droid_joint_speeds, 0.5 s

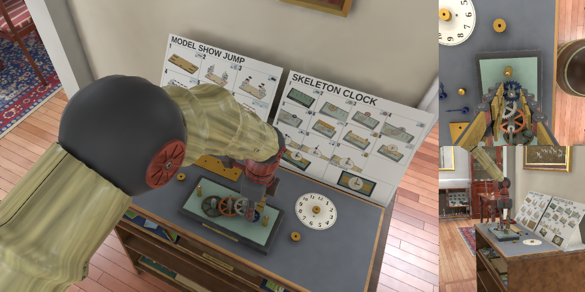R joints 11 27 33 80 0 39 80, 639 -121 97, 1 0 -100, -100 2 -1, 28. Torso joints 259. Base. Camera 200 -225 895, 58 27 -77, 44 -90 1

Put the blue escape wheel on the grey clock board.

[0.00, 0.01, 0.01, 0.00, 0.00, -0.01, 0.00, 0.79, 0.000, 0.000, 0.000, 0.000]
